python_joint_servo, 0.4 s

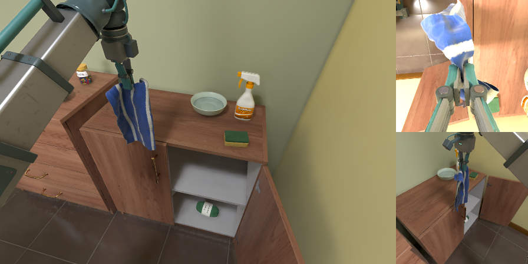R joints 8 117 116 101 1 -113 83, 663 -86 1080, 8 0 -100, 100 -2 8, 3. Torso joints 506. Base. Camera 180 -399 1360, 74 14 -65, 22 -98 3
arm.servo_j([0.146, 2.047, 0.116, 0.101, 0.016, -1.970, 1.449])
arm.gripper.move(0.003)
torso.move(0.506)
base.move(0.000, 0.000, 0.000)

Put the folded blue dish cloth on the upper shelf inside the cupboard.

arm.servo_j([0.320, 1.991, 0.110, 0.095, 0.019, -1.922, 1.267])
arm.gripper.move(0.005)
